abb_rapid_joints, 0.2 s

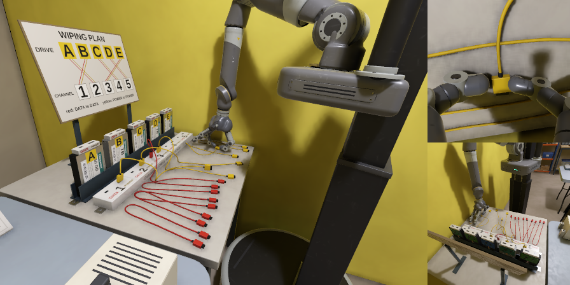R joints 11 63 2 116 15 -2 -32, 482 -68 12, 6 1 -100, 99 13 6, 21, tips 0 -23 158, 30 125 157, 0 21 160, -30 124 157. Torso joints 864. Base. Camera -54 755 454, 52 -76 -39, -80 -59 8
MoveAbsJ [11.4,63.0,1.7,115.6,14.6,-2.0,-32.1], vmax, fine, tool0;
g_MoveTo 21.3;
Set_thumb [0.0,-23.2,157.6];
Set_index [30.3,124.9,156.6];
Set_middle [0.0,21.4,160.2];
Set_ring [-30.3,124.4,157.3];
Set_torso [863.6];
Set_base [0.0,0.0,0.0];

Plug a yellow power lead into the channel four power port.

MoveAbsJ [11.2,63.6,1.6,114.8,14.7,-1.9,-32.0], vmax, fine, tool0;
g_MoveTo 21.1;
Set_thumb [0.0,-23.9,157.9];
Set_index [30.3,125.0,156.5];
Set_middle [0.0,21.7,160.3];
Set_ring [-30.3,124.8,157.2];
